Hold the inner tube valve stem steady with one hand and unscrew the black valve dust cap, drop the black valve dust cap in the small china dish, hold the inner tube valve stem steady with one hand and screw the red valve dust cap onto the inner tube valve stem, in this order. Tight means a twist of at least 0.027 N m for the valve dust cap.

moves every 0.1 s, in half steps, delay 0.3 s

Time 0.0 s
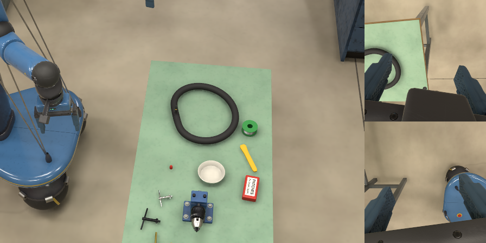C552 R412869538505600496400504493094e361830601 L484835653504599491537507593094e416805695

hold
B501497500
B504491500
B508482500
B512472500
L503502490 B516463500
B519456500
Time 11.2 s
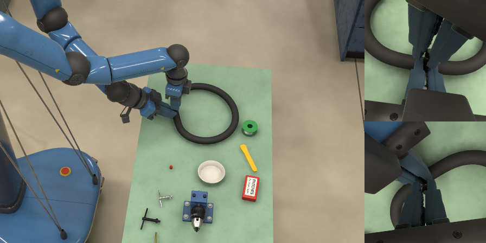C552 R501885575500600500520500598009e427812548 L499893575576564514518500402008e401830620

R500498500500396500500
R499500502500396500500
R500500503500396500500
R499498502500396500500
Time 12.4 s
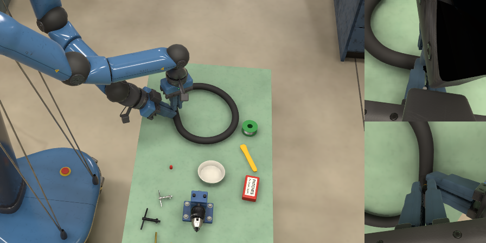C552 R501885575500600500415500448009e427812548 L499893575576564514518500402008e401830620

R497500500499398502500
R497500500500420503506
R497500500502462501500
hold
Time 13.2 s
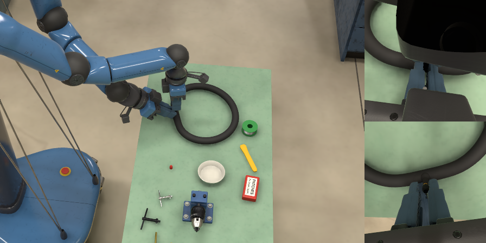C552 R501885575500600500513500401015e427812548 L500893575576564514518500402008e401830620

R501498498500546500500
R501498498500592500500
R501498498500608500500
R500500500500610500500
R500500500500610500500
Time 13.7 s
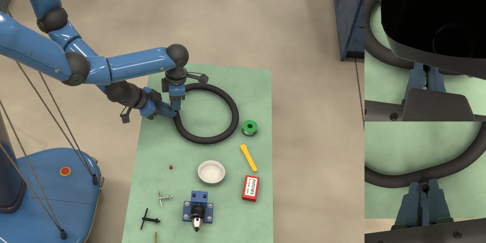C552 R501885575500600500499500400015e427812548 L500893575576564514518500402008e401830620

R500500500500610500500
R500498500500610500500
R500498500500610500500
R500500500500610500500
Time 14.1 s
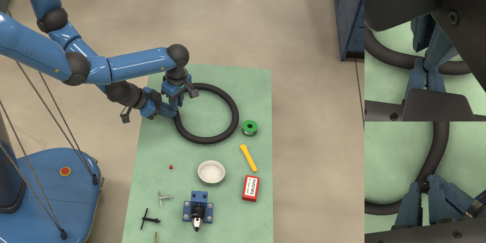C552 R501885575500600500426500433015e427812548 L500893575576564514518500402008e401830620

R499500502500610500500
R499500502500610500500
R500500500500610500500
R500500500500608500500
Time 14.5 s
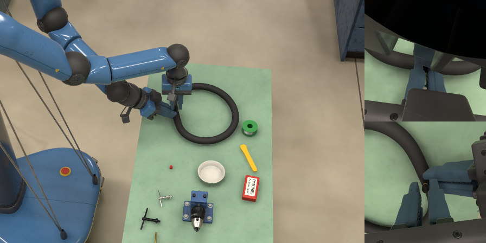C552 R501885575500600500401500510015e427812548 L500893575576564514518500402008e401830620

R500500500501610498500
R498500499501610498500
R498500499500610500500
R500498500500610500500
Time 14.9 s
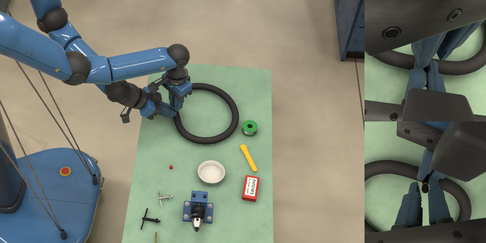C552 R501885575500600500441500580015e428812548 L500893575576564514518500402008e401830620

R502498501500610500500
R500500500500608500500
R500500500500608500500
R500500500500610500500
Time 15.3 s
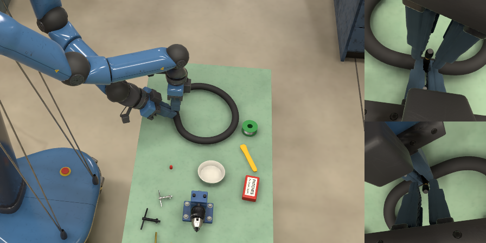C552 R501885575500600500520500598015e427812548 L500893575576564514518500402008e401830620

R500500500501610498500
R500500500501610498500
R497500500500610500500
R500498500500610500500
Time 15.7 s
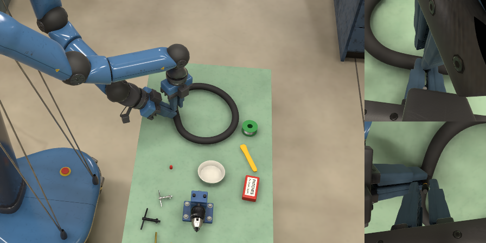C552 R501885575500600499586500551015e428812548 L500893575576564514518500402008e401830620

R500500500500610500500
R500500500500610500500
R500500500500602500500
R500498500501562498500
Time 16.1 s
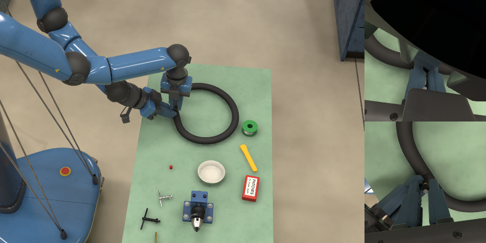C552 R501885575500600500596500470015e427812548 L500893575576564514518500402008e401830620

R500498500500522500500
hold
R499500502500500500495
hold
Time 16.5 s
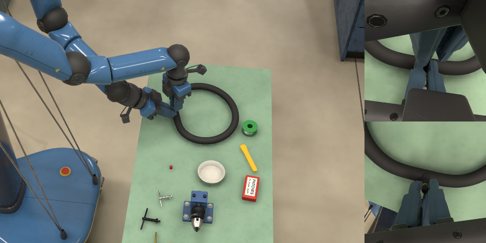C552 R501885575500600500555500417015e427812548 L500893575576564514518500402008e401830620

R500500500
hold
hold
R500500500500500500497
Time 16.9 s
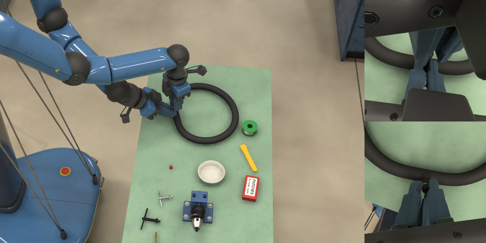C552 R501885575500600500554500416015e427812548 L500893575576564514518500402008e401830620

hold
hold
R500498500500492500500
R500498500500452500500
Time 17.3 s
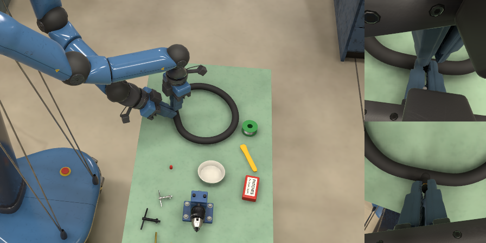C552 R501885575500600500554500416010e428812548 L500893575576564514518500402008e401830620

R500500500500412500500
R500500500500394500500
R500498500500392500500
R500498500500390500500
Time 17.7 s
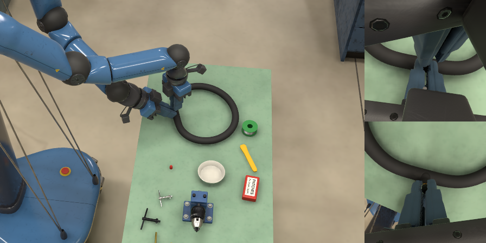C552 R501885575500600500566500425009e428812548 L500893575576564514518500402008e401830620

R500498500500390500500
R499500502500390500500
R499500502500390500500
R500498500500390500500
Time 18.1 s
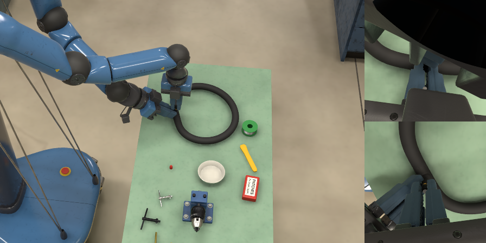C552 R501885575500600500600500497009e428812548 L500893575576564514518500402008e401830620

R500498500500390500500
R500498500500390500500
R500500500500390500500
R498500499499390502500
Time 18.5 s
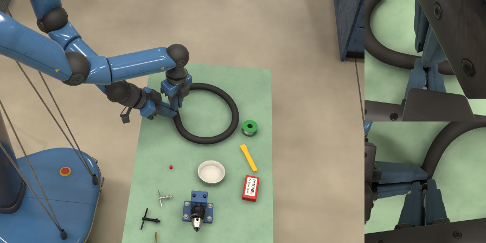C552 R501885575500600500569500572009e427812548 L500893575576564514518500402008e401830620

R498498499499390502500
R500498500500392500500
R500500500500392500500
R500500500500390500500
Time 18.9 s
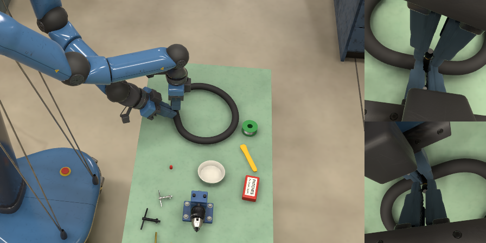C552 R501885575501600500493500600009e427812548 L500893575576564514518500402008e401830620

R500498500499390502500
R498498499499390502500
R500498500500390500500
R500500500500390500500
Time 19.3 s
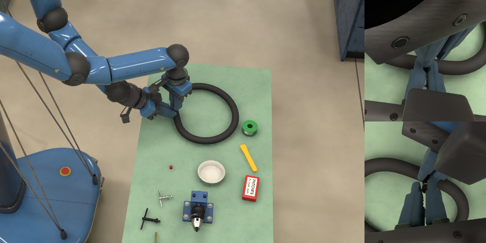C552 R501885575501600500422500562009e427812548 L500893575576564514518500402008e401830620

R500500500500390500500
R498498499500390500500
R500498500500390500500
R500500500500390500500
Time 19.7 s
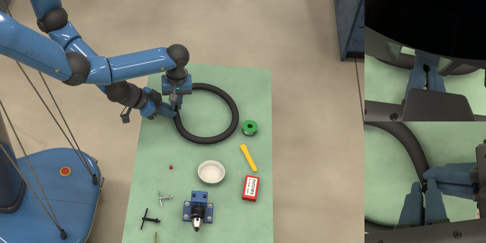C552 R501885575500600500401500484009e427812548 L500893574576564514518500402008e401830620

R500500500500390500500
R500498500500390500500
R500498500500398500506
R500498500500438500500
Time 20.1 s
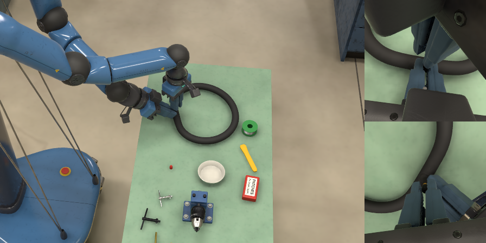C552 R501885575500600500446500416009e427812548 L500893575576564514518500402008e401830620

R500500500500478500500
hold
hold
hold
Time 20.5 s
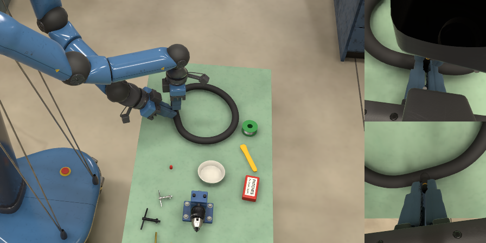C552 R501885575500600500512500401015e428812548 L500893575576564514518500402008e401830620

R499498502500548500500
R499498502500594500500
R500500500500608500500
R498500499500608500500
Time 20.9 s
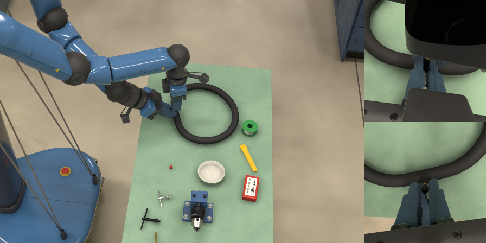C552 R501885575500600500509500400015e428812548 L500893575576564514518500402008e401830620

R500498500500610500500
R500500500500610500500
R500500500500610500500
R500500500500610500500
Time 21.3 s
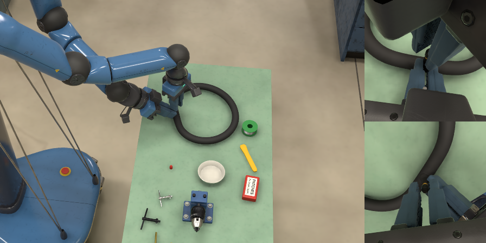C552 R501885575500600500433500425015e427812548 L500893575576564514518500402008e401830620

R500498500500610500500
R500498500500610500500
R498500499500610500500
R499500502500610500500
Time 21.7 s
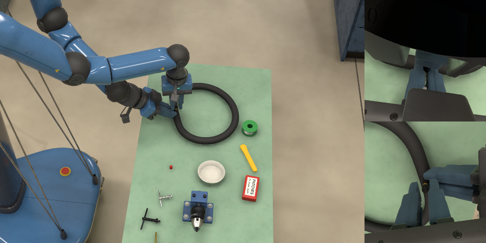C552 R501885575500600500400500500015e427812548 L500893575576564514518500402008e401830620

R499500502500610500500
R500500500500608500500
R500500500500610500500
R500498500500610500500
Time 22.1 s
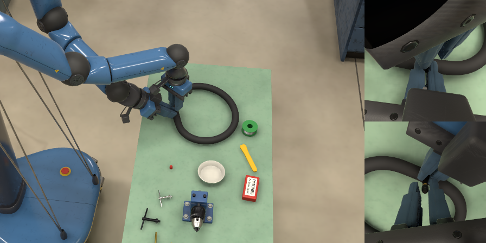C552 R501885575500600500433500574015e427812548 L500893575576564514518500402008e401830620

R500498500500610500500
R500500500500610500500
R500500500500610500500
R500500500501610498500
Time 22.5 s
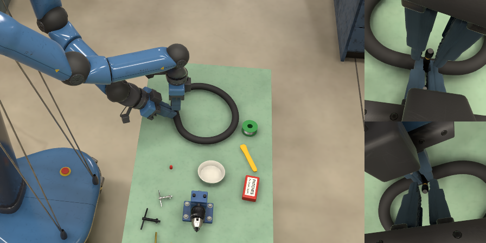C552 R501885575500600500509500600015e427812548 L500893575576564514518500402008e401830620

R500500500501610498500
R498500499500608500500
R500498500500610500500
R500498500500610500500
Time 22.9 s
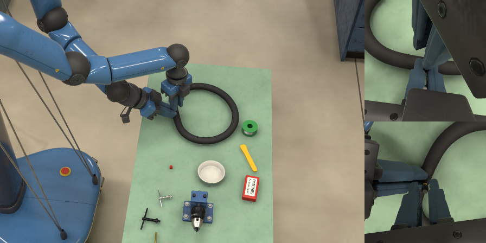C552 R501885575500600500580500560015e427812548 L500893575576564514518500402008e401830620

R500500500500610500500
R500500500500610500500
R500500500501610498500
R499500502501600498500
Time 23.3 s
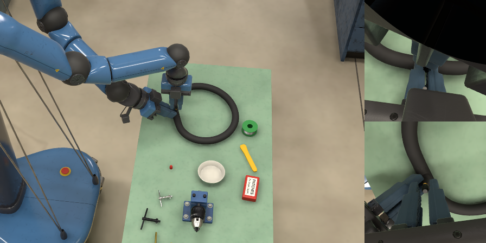C552 R501885575500600500598500481015e427812548 L500893575576564514518500402008e401830620

R497500500500562500500
R500498500500522500500
hold
R500500500500500500495
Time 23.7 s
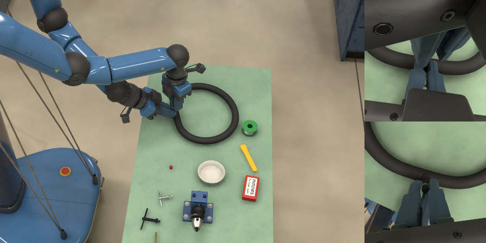C552 R501885575500600500558500418015e427812548 L500893575576564514518500402008e401830620

hold
hold
hold
R500498500500500500497
hold
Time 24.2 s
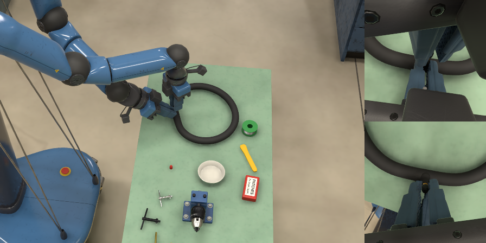C552 R501885575500600500554500416015e427812548 L500893575576564514518500402008e401830620

R500498500500492500500
R500498500500454500500
R500498500500412500500
R500498500500394500497
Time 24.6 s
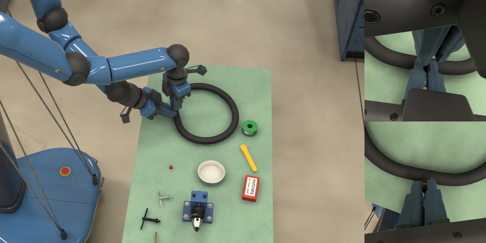C552 R501885575500600500554500416010e427812548 L500893575576564514518500402008e401830620

R500498500500392500500
R500498500500390500500
R499498502500390500500
R499498502500390500500
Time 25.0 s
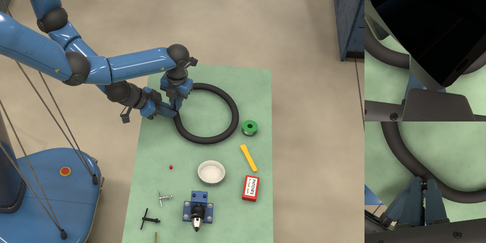C552 R501885575500600500594500466009e427812548 L500893575576564514518500402008e401830620

R500498500500390500500
R500498500500390500500
R500500500500390500500
R499500502500390500500
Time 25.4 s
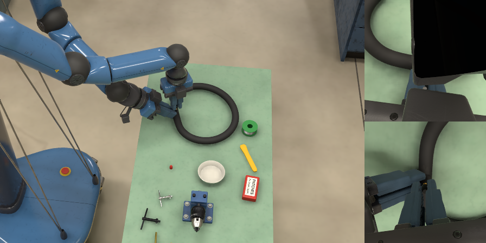C552 R501885575500600500588500547009e427812548 L499893575576564514518500402008e401830620

R500498500499390502500
R500498500499390502500
R500498500500392500500
R497498500500390500500
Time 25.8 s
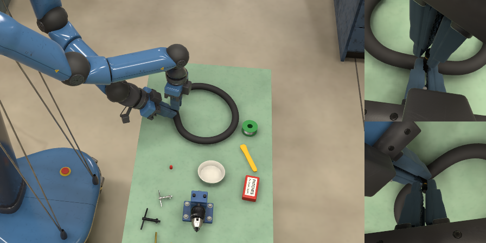C552 R501885575500600500524500597009e427812548 L499893575576564514518500402008e401830620

R497498500500390500500
R498500499500390500500
R500500500500390500500
R500498500499390502500
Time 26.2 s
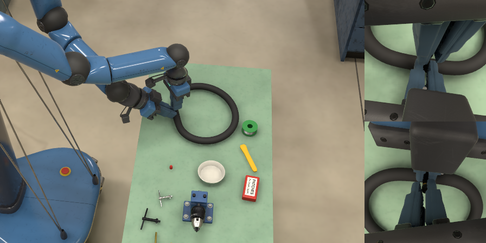C552 R501885575500600500444501583009e427812548 L499893575576564514518500402008e401830620

R500498500499390502500
R500498500500390500500
R500498500500390500500
R498498499500390500500
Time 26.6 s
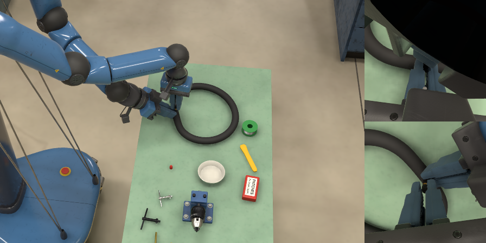C552 R501885575500600500401500514009e427812548 L499893574576564514518500402008e401830620

R498498499500390500500
R500500500500392500500
R500500500499392502500
R500498500500390500500
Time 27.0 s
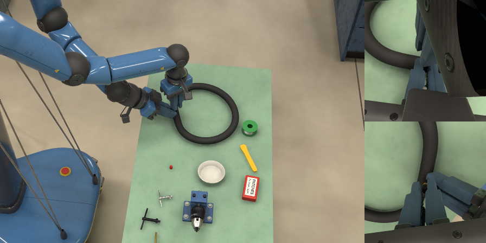C552 R501884575500600500423500436009e427812548 L500893574576564514518500402008e401830620

R500498500500398500506
R500498500500436500500
R500498500500478500500
hold
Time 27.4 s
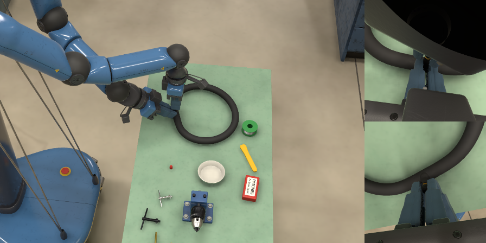C552 R501885575500600500494500400009e427812548 L500893575576564514518500402008e401830620

hold
hold
R499502502500546500500
R499502502500592500500
R500500500500608500500
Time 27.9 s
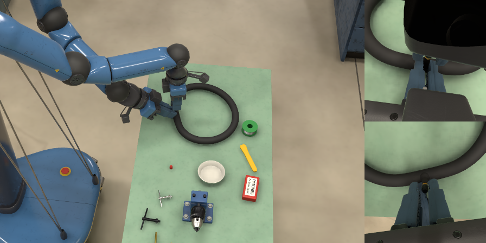C552 R501884575500600500513500401015e427812548 L500893575576564514518500402008e401830620

R500498500500610500500
R500498500500610500500
R500500500500610500500
R498500499500610500500
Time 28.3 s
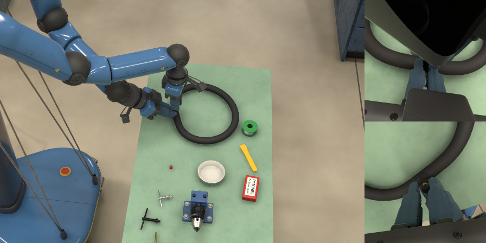C552 R501885575500600500459500409015e427812548 L500893575576564514518500402008e401830620

R498500499500610500500
R500500500500610500500
R500500500500610500500
R500498500500610500500
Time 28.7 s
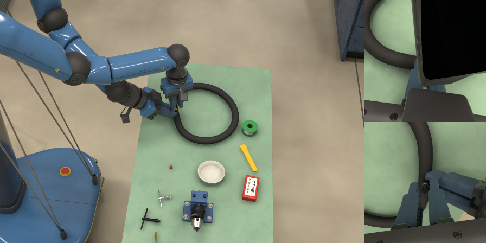C552 R501885575500600500405500469015e427812548 L500893575576564514518500402008e401830620

R500498500500610500500
R500500500500608500500
R499500502500608500500
R499500502500610500500
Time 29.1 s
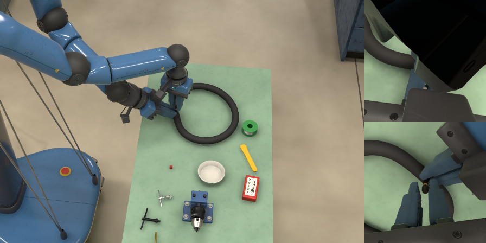C552 R501885575500600500413500550015e427812548 L500893575576564514518500402008e401830620

R500500500500610500500
R500498500500610500500
R500498500500610500500
R500500500500610500500
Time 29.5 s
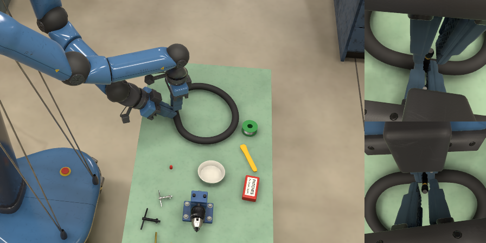C552 R501885575500600500478500598015e427812548 L500893575576564514518500402008e401830620

R500500500501610498500
R500500500501610498500
R498500499500608500500
R500498500500608500500
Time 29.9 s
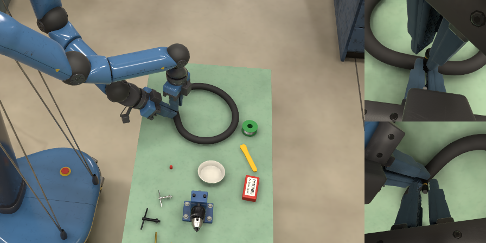C552 R501885575500600500558500581015e428812548 L500893575576564514518500402008e401830620

R500498500500610500500
R500500500500610500500
R500500500500610500500
R500500500500610500500
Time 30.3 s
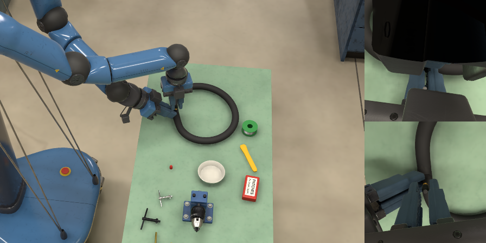C552 R501885575500600500599500512015e427812548 L500893575576564514518500402008e401830620

R499500502500602500500
R499498502500564500500
R500498500
hold
